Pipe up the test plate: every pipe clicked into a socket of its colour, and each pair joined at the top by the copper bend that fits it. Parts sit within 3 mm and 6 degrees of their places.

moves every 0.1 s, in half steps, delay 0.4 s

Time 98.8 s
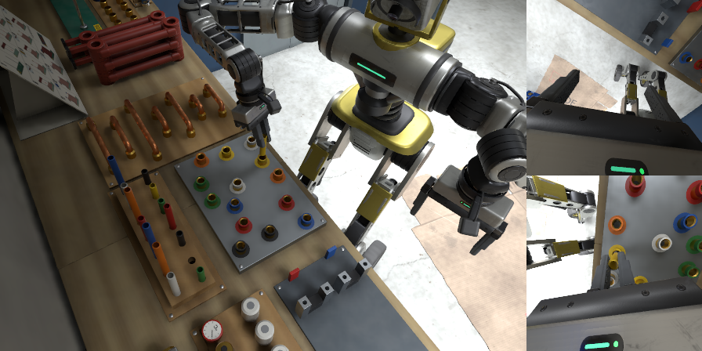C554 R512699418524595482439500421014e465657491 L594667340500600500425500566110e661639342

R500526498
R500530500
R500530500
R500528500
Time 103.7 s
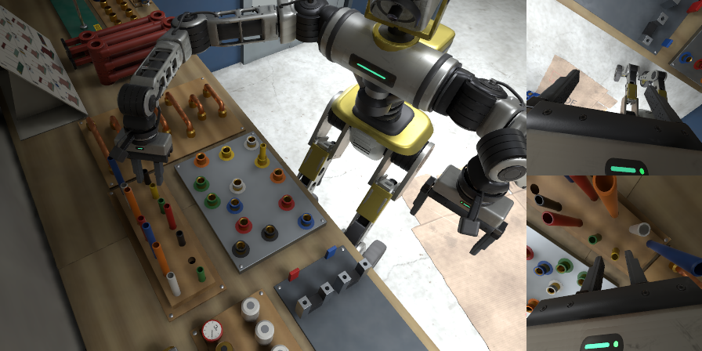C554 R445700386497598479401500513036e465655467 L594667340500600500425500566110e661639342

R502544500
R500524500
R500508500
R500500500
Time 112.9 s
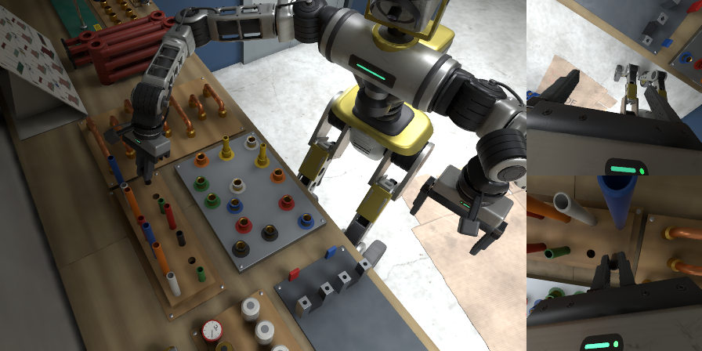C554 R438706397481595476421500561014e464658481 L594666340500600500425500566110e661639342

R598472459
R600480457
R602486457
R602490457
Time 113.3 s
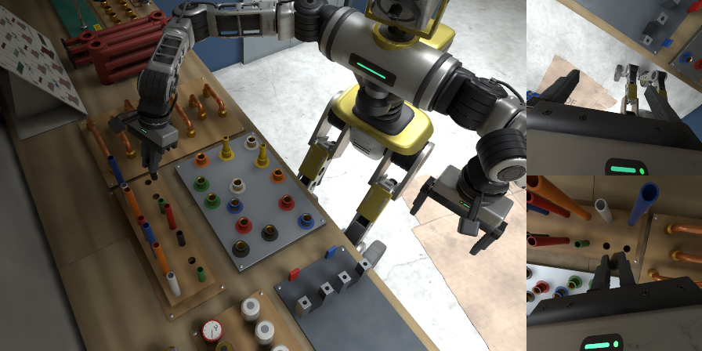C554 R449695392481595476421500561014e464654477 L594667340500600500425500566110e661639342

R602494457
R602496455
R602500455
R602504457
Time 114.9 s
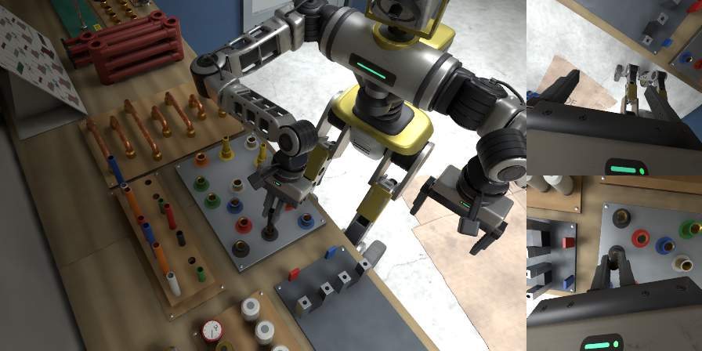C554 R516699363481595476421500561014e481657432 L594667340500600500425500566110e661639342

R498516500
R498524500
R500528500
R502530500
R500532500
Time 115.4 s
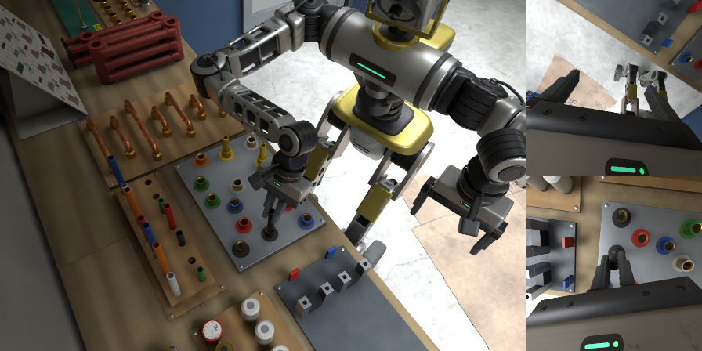C554 R516701364481595476421500561014e480658432 L594667340500600500425500566110e661639342

R500530500
R500532500
R500538500
R500546500
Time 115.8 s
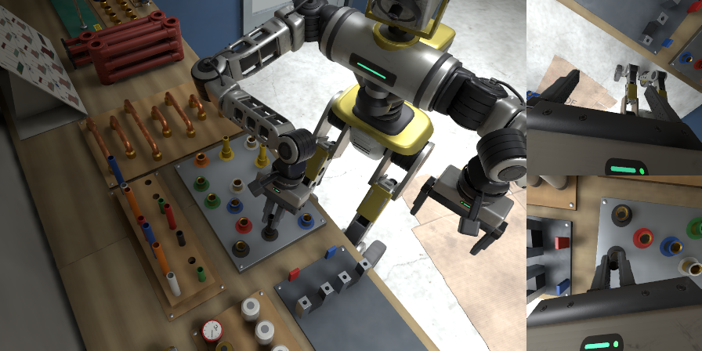C554 R516707364481595475421500561014e481660433 L594667340500600500425500566110e661639342

R498548500
R498544502
R498532500e497504504
R498516500e498498502
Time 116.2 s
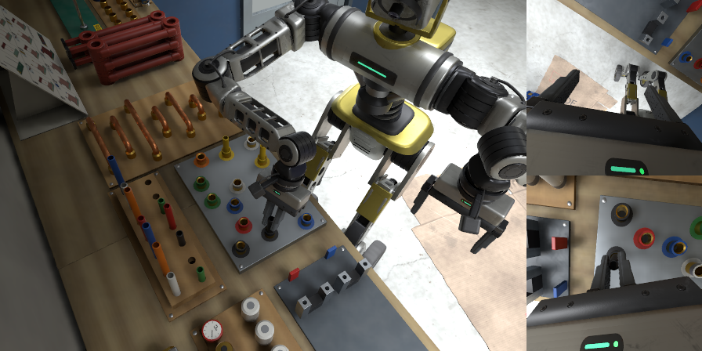C554 R516708364481595475421500561014e481662433 L594666341500600500425500566110e661639342

R498504500
R500496502
R500494502
hold
hold
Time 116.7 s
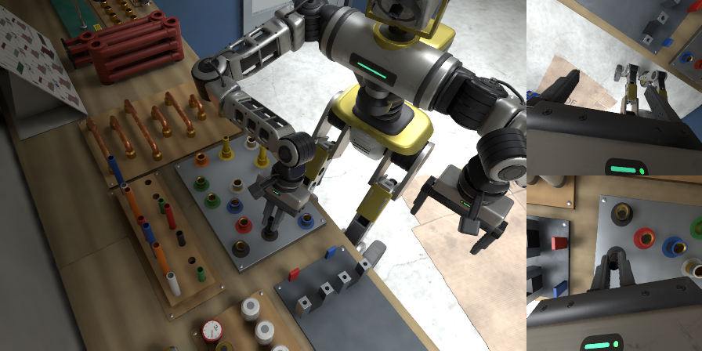C554 R516708363481595475421500561014e480661433 L594667340500600500425500566110e661639342

hold
R500496500500500500522
R500500500
hold
R500496500
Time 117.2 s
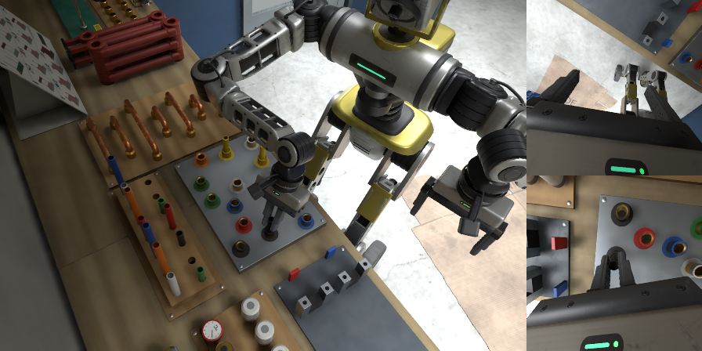C554 R516708363481595475421500561014e480661433 L594666340500600500425500566110e661639342

R500472500
R500444502
R491420503500498500500
R479408505502496500500
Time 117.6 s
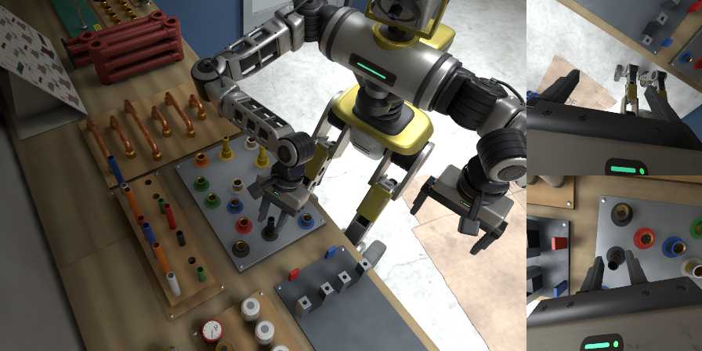C554 R516708364481595475421500561036e480661433 L594666340500600500425500566110e661639342

R454414507504496499500
R431430511505494497500
R414450517503494496500
R406466520502494498500
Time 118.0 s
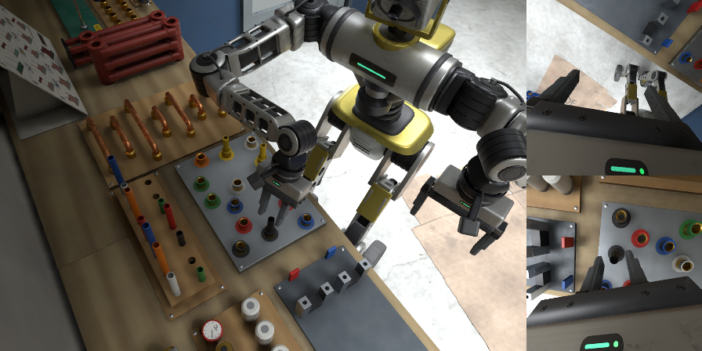C554 R514695364482595475420500560036e479653433 L594667340500600500425500566110e661639342

R400482519504492499500
R398492518504492499500
R398502518504494499500
R398510518504494499500
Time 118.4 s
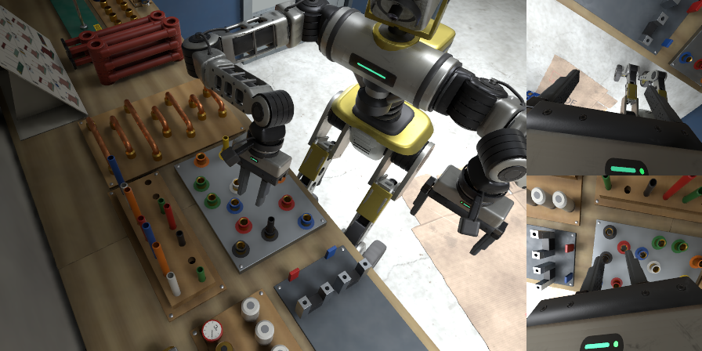C554 R499681367485596477418500557036e473647442 L594667340500600500425500566110e661639342

R398520518502492498500
R402530519502492498500
R408542518504494499500
R421552516504494499500
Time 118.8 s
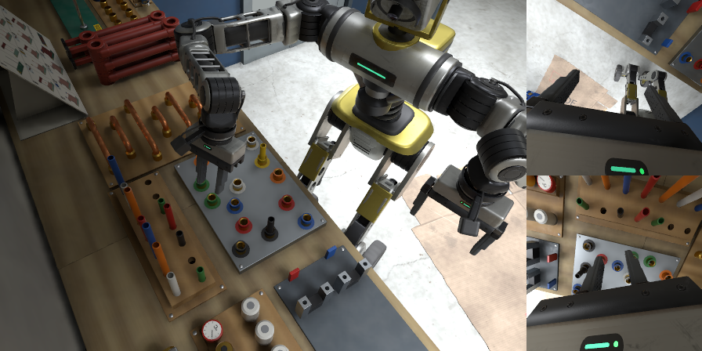C554 R478680371487597479415500552036e469648451 L594667340500600500425500566110e661639342

R448558510
R473560506500498500500
R490550500
R498536500
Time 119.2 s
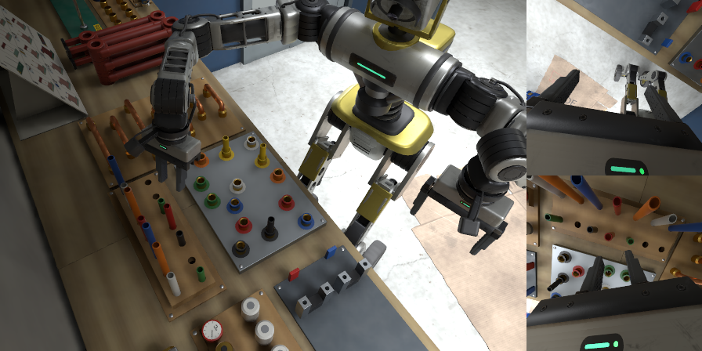C554 R457687375490598481412500548036e467651456 L594667340500600500425500566110e661639342

R502518500
hold
hold
hold
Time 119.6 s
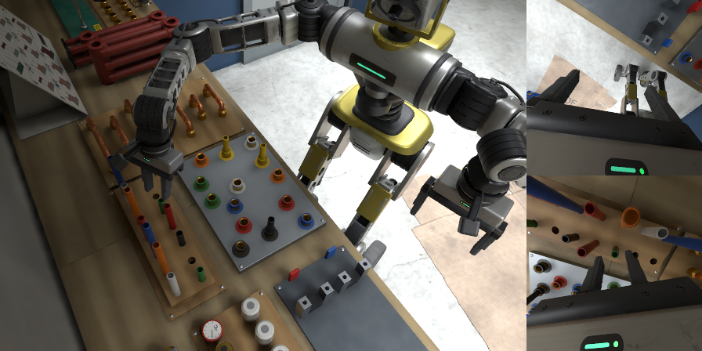C554 R452699376491598481411500546036e467655457 L594667340500600500425500566110e661639342

R500526498
R500550498
R502558498
R500544498
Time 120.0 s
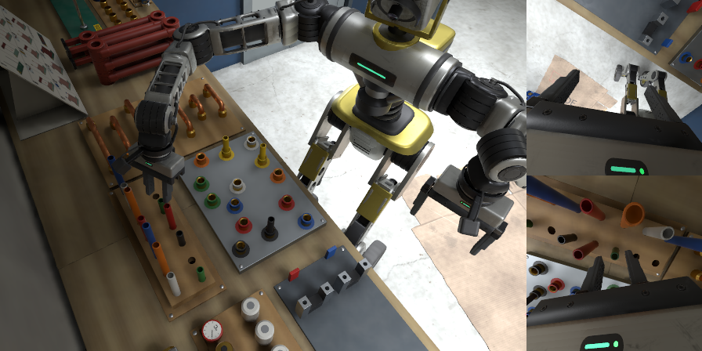C554 R452700376491598481411500546036e467656457 L594667340500600500425500566110e661639342

R500524500
hold
hold
R502500500500500500464
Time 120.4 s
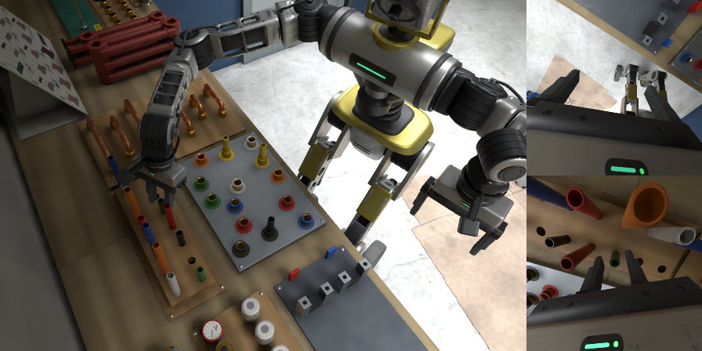C554 R452710376491598481411500546036e468660457 L594667340500600500425500566110e661639342

hold
hold
hold
R500496500
R500476500
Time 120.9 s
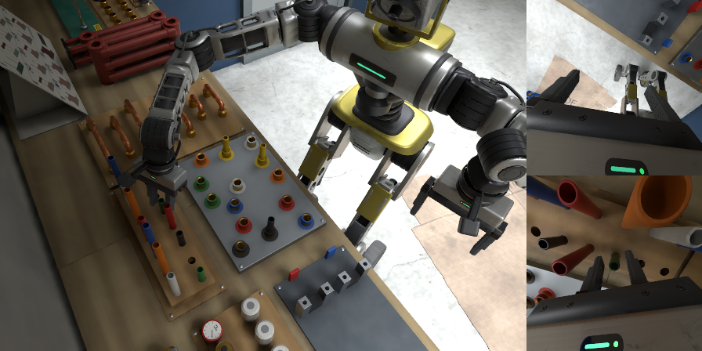C554 R452711376491598481411500546024e468661457 L594667340500600500425500566110e661639342

R500450502
R505432507
R514430516
R533438536
R550452556
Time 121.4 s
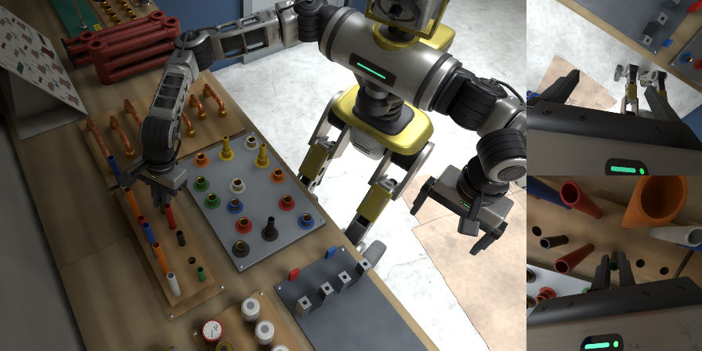C554 R452708376491598481411500546014e467658458 L594667340500600500425500566110e661639342

R562474569
R566496571
R557520564
R545534550
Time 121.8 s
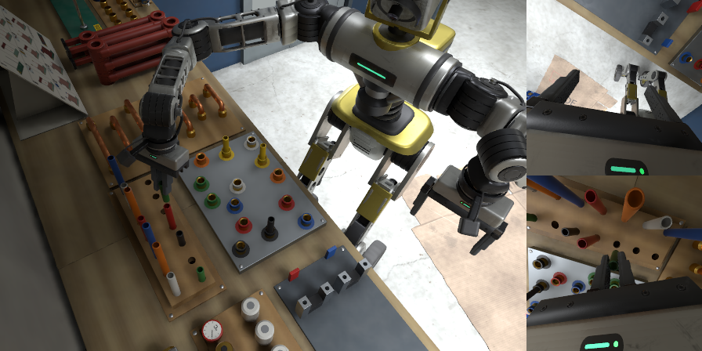C554 R456695380490598481411500546014e466654461 L594667340500600500425500566110e661639342

R528538529
R512532512
R503518505
R500506500
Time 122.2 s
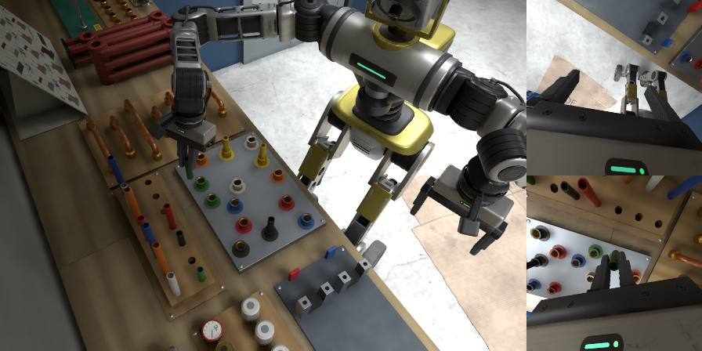C554 R469694395490598481411500546014e464656476 L594667340500600500425500566110e661639342

hold
hold
R500510500
R500518500
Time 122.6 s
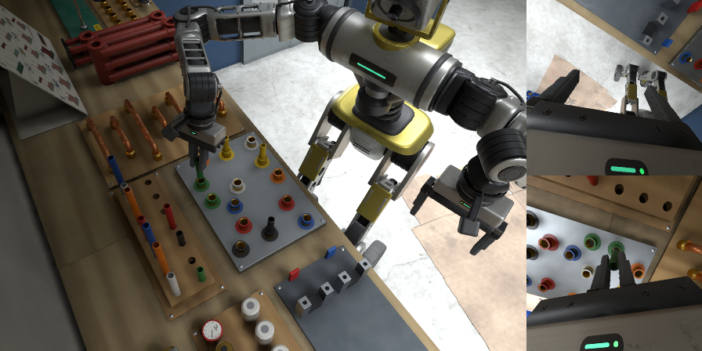C554 R472699398490598481411500546014e464657478 L594667340500600500425500566110e661639342

R500524500
R500526500
R500530500
R500532500
R500530500
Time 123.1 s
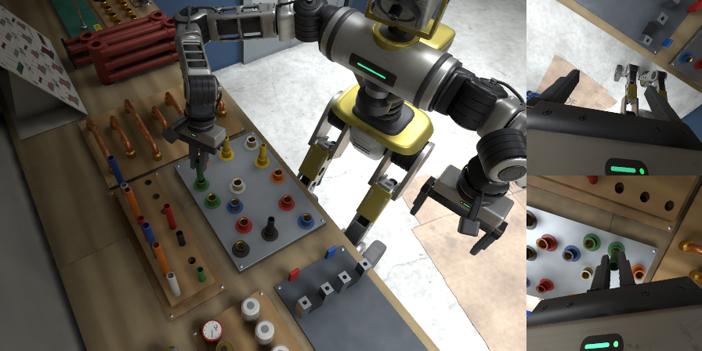C554 R472702398491598481411500546014e464659478 L594667340500600500425500566110e661639342

R500530500
R500538500
R500548500
R500548500
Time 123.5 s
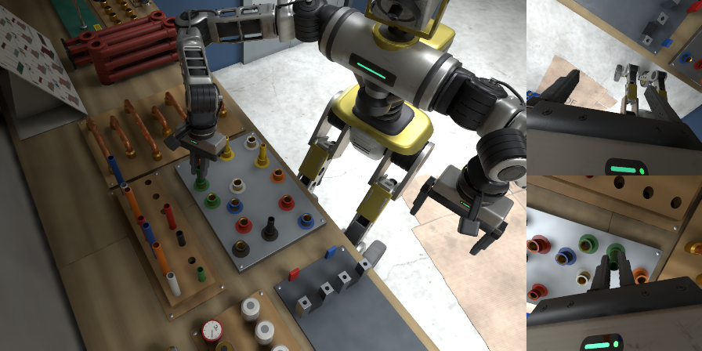C554 R472708398490598481411500546014e465661479 L594667340500600500425500566110e661639342

R500546500
R500532500e500502500
R500518500
R500506500
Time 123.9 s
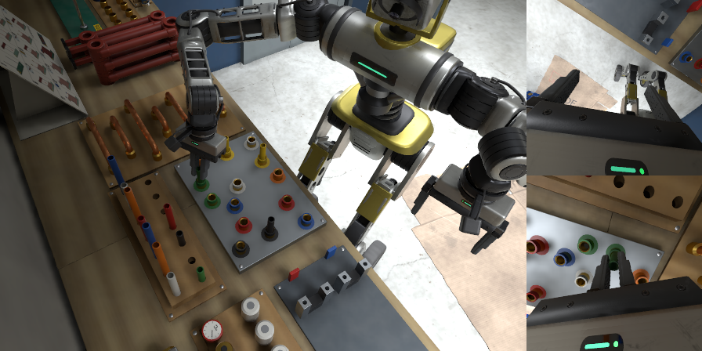C554 R472708398490598480411500546014e465661479 L595666340500600500425500566110e661639342

R502498500
R502496500
hold
hold
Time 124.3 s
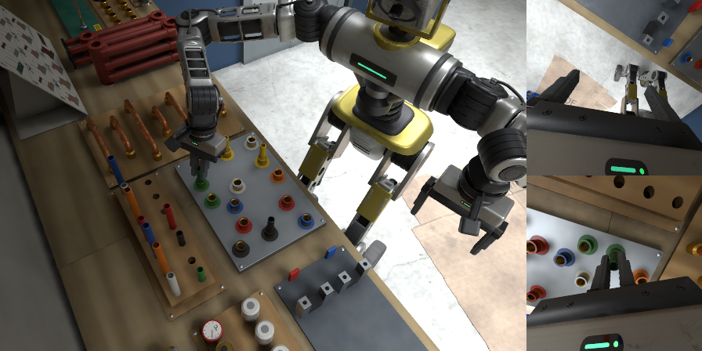C554 R472708398490598481411500546014e464660479 L594667340500600500425500566110e661639342

hold
R502498500502500500522
R502500500
R500500502
R498496502500500498500
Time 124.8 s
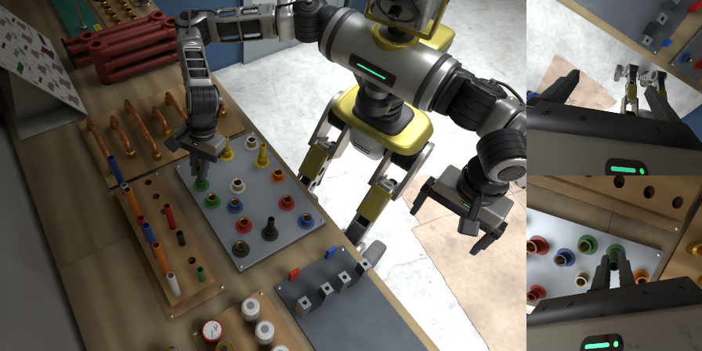C554 R472708398490598481411500546014e464660479 L594666340500600500425500566110e661639342

R498474500
R500452498
R501442492
R503444482498500502500
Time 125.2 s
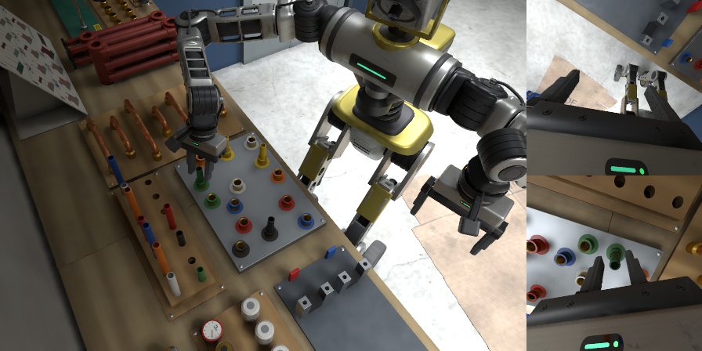C554 R472708398490598482411500546036e464660479 L594667340500600500425500566110e661639342

R506454452495500503500
R508462424493500503500
R509474404493500503500
R510484398491500505500
